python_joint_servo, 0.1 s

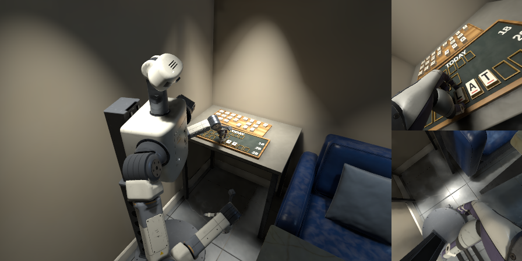R joints 15 29 -52 109 51 -84 54, 285 -30 722, -74 26 -62, 68 25 -69, 96, tips 15 -12 123, 21 106 124, 4 106 125, -13 107 122, -28 104 102. L joints -30 12 45 126 5 -80 42, 239 559 792, 1 2 -100, -32 -95 -2, 22, tips 15 -22 124, 15 -72 125, 6 -45 63, -10 -41 56, -22 -42 51. Torso joints 693. Base. Camera 371 -681 1672, -21 81 -54, 97 24 -2
right.servo_j([0.269, 0.505, -0.908, 1.901, 0.890, -1.459, 0.938])
right.gripper.move(0.096)
right.move_thumb(0.015, -0.012, 0.123)
right.move_index(0.021, 0.106, 0.124)
right.move_middle(0.004, 0.106, 0.125)
right.move_ring(-0.013, 0.107, 0.122)
right.move_little(-0.028, 0.104, 0.102)
left.servo_j([-0.522, 0.215, 0.778, 2.196, 0.080, -1.391, 0.738])
left.gripper.move(0.022)
left.move_thumb(0.015, -0.022, 0.124)
left.move_index(0.015, -0.072, 0.125)
left.move_middle(0.006, -0.045, 0.063)
left.move_ring(-0.010, -0.041, 0.056)
left.move_little(-0.022, -0.042, 0.051)
torso.move(0.693)
base.move(0.000, 0.000, 0.000)

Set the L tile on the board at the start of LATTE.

right.servo_j([0.269, 0.505, -0.908, 1.900, 0.891, -1.458, 0.937])
left.servo_j([-0.488, 0.216, 0.788, 2.224, 0.046, -1.467, 0.773])
left.gripper.move(0.027)
left.move_thumb(0.015, -0.018, 0.124)
left.move_index(0.015, -0.075, 0.125)
left.move_middle(0.006, -0.044, 0.064)
left.move_ring(-0.010, -0.041, 0.057)
